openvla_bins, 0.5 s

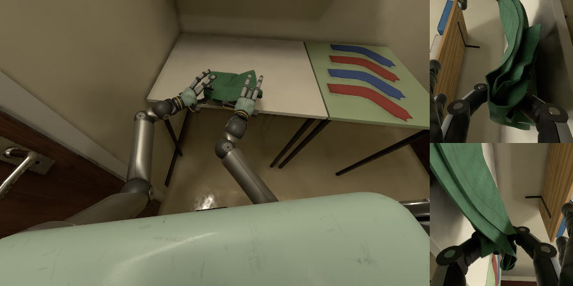R 162 -220 668, 38 -75 54, 1 -58 -82, 1, tips 0 -11 146, 23 78 145, 0 7 148, -23 78 145. L -20 -239 680, 82 -46 34, -2 57 82, 2, tips 0 13 146, 23 -78 145, 0 -6 148, -23 -78 145. Base. Head -6 59. Camera 1309, 0 -52 -86

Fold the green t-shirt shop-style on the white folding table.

128 108 95 128 128 128 0 128 128 128 128 128 128 128 128 128 128 128 128 128 108 95 128 128 128 0 128 128 128 128 128 128 128 128 128 128 128 128 128 128 128 128 128
